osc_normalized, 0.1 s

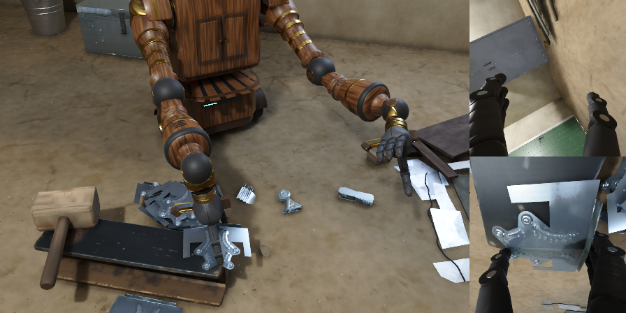R 764 -290 142, 10 15 -98, -94 33 -5, 124, tips 0 -72 146, 23 72 147, 0 70 147, -23 70 148. L 903 161 305, 79 -57 -23, 12 51 -85, 126, tips 0 76 145, 23 -74 147, 0 -74 147, -23 -74 147. Camera 1569 -590 1004, -75 33 -57, 42 91 -2

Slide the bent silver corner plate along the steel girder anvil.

[-0.004, 0.005, 0.000, 0.000, 0.000, 0.014, -0.93, 0.000, 0.000, 0.000, 0.000, 0.000, 0.000, 0.000, 0.000, 0.000, 0.000, 0.000, 0.000, 0.000, 0.000, 0.000, 0.000, 0.000, 0.000, -1.00, 0.000, 0.000, 0.000, 0.000, 0.000, 0.000, 0.000, 0.000, 0.000, 0.000, 0.000, 0.000]
